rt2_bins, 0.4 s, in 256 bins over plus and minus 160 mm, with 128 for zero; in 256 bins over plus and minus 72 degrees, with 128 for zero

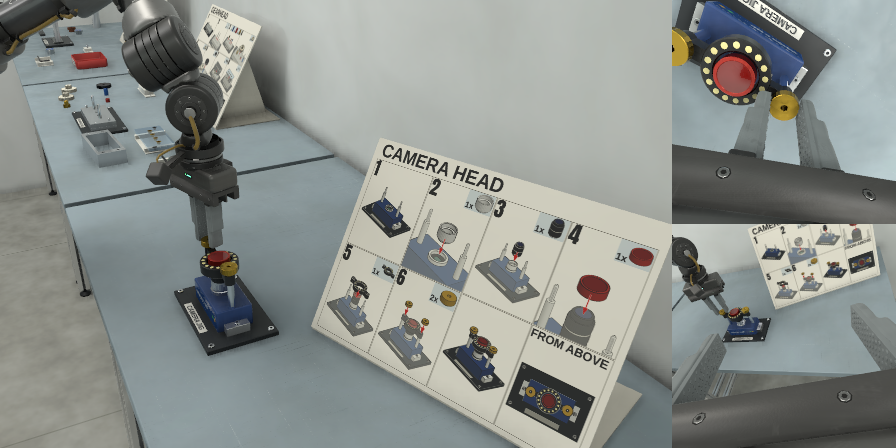R 512 -339 1173, 59 75 -30, 77 -64 -6, 110. L 563 144 938, 0 0 -100, -81 59 0, 24. Camera 889 -715 1414, -13 88 -45, 99 15 0

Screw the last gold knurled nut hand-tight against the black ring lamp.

0 128 128 128 128 128 128 0 128 128 128 128 128 127 168
